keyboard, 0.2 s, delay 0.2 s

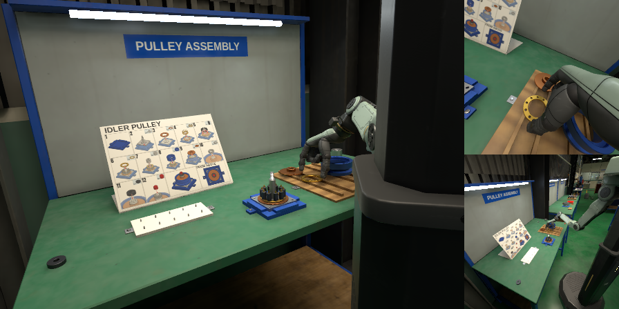R 269 308 956, -27 96 -13, -47 -2 88, 59, tips 19 2 149, 20 109 150, 8 52 89, -13 49 80. Base. Camera 352, -2 23 97, 100 7 0

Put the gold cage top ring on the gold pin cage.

> f9
